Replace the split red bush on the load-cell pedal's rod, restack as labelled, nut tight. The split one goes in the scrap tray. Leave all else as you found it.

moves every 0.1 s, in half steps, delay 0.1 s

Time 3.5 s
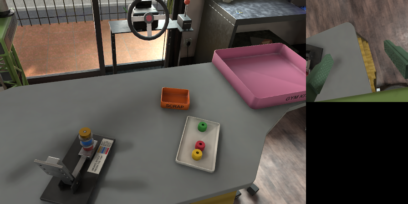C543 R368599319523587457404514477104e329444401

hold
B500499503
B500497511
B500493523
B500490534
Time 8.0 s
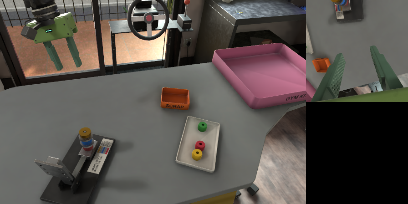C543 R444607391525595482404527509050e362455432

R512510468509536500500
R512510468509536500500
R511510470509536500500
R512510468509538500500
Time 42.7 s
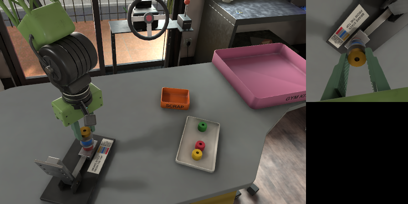C543 R458636354500600500431500428032e387493399

R500500500500566500500
R500502500500578500500
R500502500500582500500
R500502500500582500500
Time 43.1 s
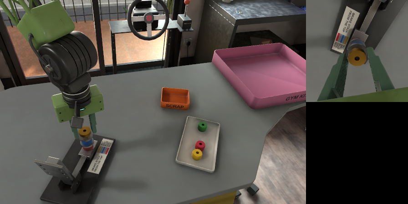C543 R458635354500600500407500462037e387492399

R500500500500582500500
R500500500500582500500
R500500500500582500500
R500500500500582500500
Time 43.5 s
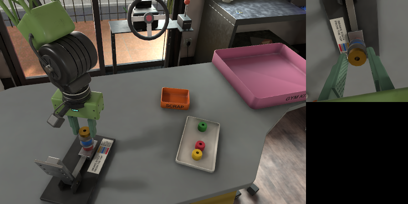C543 R458635354500600500403500523037e387492399

R500500500500582500500
R500500500500582500500
R500500500500582500500
R500500500500582500500
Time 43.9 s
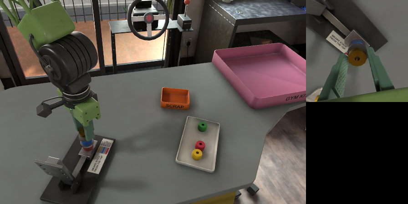C543 R458636354500600500434500575037e387492399

R500500500500582500500
R500500500500582500500
R500500500500582500500
R500500500500582500500
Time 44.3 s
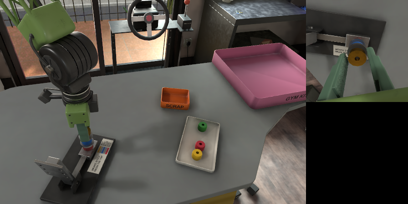C543 R458636354500600500490500599037e387492399

R500500500500582500500
R500500500500582500500
R500500500500582500500
R500500500500582500500
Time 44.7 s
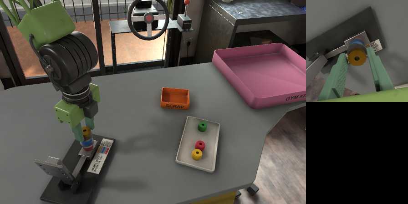C543 R458636354500600500550500587037e387493399

R500500500500582500500
R500500500500582500500
R500502500500582500500
R500500500500582500500
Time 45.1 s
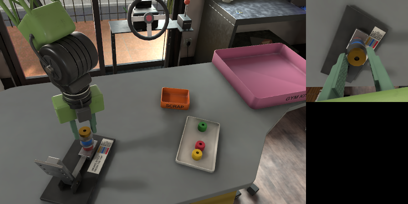C543 R458636354500600500594500535037e387493399

R500500500500582500500
R500500500500582500500
R500500500500582500500
R500500500500582500500
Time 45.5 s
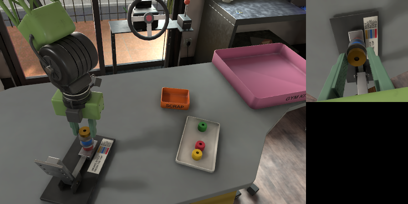C543 R458636354500600500598501482037e387493399

R500500500498580499500
R500500500498580499500
R500500500500582500500
R500500500500582500500
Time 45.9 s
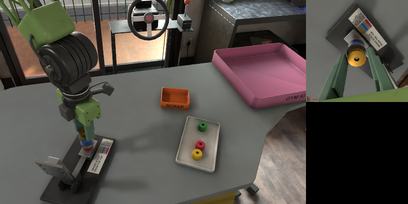C543 R458636354500600500570500429037e387493399

R500502500500582500500
R499500502500582500500
R500500500500582500500
R500500500500582500500
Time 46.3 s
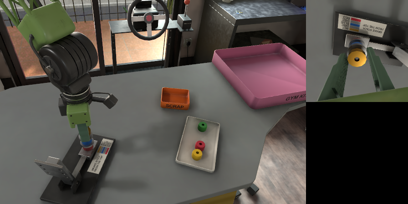C543 R458636354500600500515500401037e387493399

R500500500500576500500
R500500500500548500500
R500500500
R500500500500502500500
